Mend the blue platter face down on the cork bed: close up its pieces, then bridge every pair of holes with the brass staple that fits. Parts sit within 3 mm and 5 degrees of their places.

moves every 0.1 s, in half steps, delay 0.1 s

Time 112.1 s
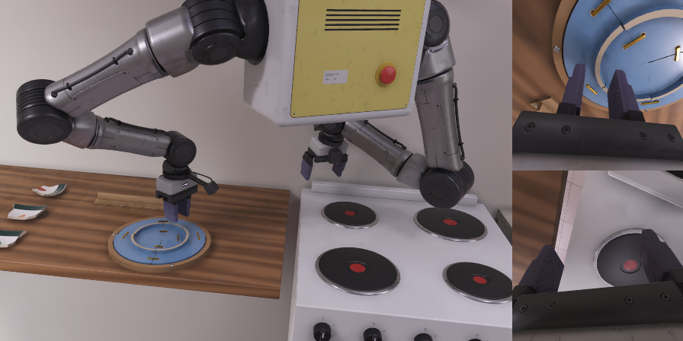C523 R554646594489598518591503542094e621623537 L459659546500600500440499420030e401580499

L502502499500500500491
L505506497
L508514494500498500500
L508522492
L508524494
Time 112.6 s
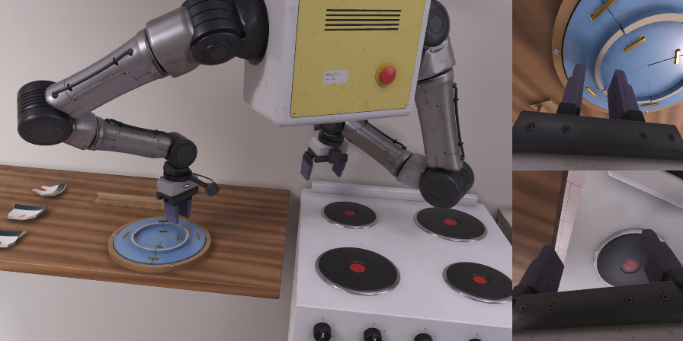C523 R554646594489598518591503542094e621623537 L459660545499600500441499420030e401580499

L503520497
L500514500
L498512500
L500510500
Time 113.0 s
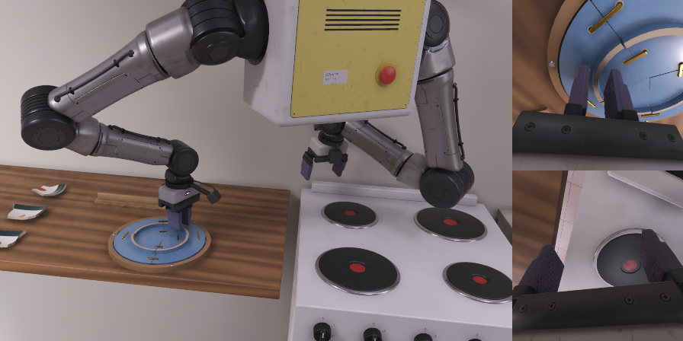C523 R554646594489598518591503542094e621623537 L460664544500600500441500419021e402583500

L500508500
hold
L500502500
L500500500500500500479
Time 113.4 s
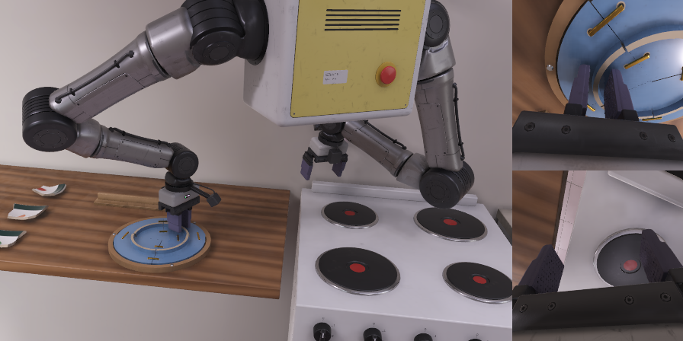C523 R554646594489598518591503542094e621623537 L460666545499600500441499419021e403583500

hold
hold
hold
hold
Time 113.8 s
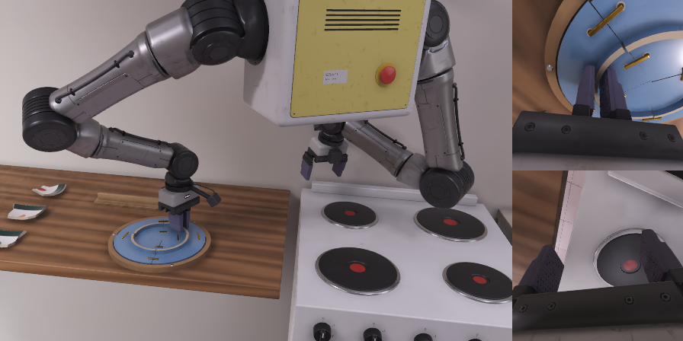C523 R554646594489598518591503542094e621623537 L460666544499600500441499419011e403583500

hold
hold
hold
L498500501
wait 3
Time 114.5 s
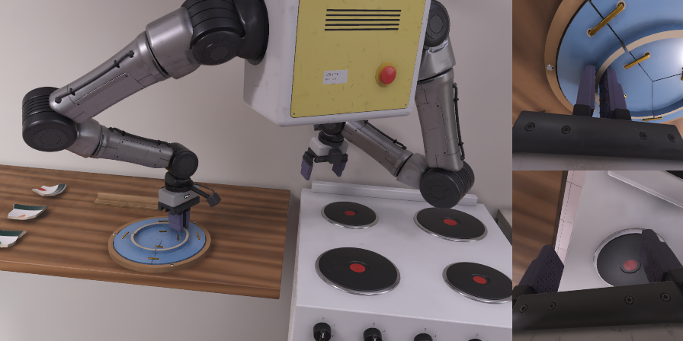C523 R554646594489598518591503542094e621623537 L460666545500600500441499419010e403583500

L496500501
hold
L496500501
L496500501
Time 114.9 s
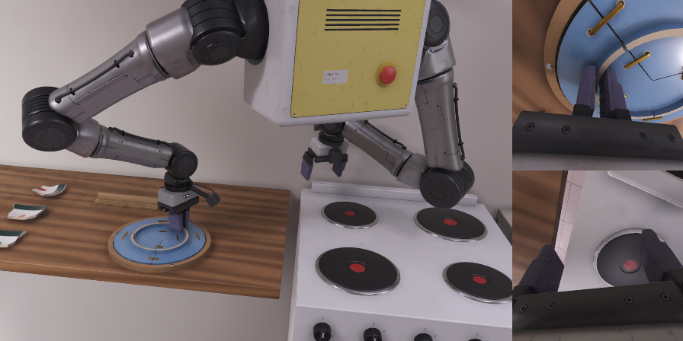C523 R554646594489598518591503542094e621623537 L460666545500600500441500419010e403583500

hold
hold
hold
hold
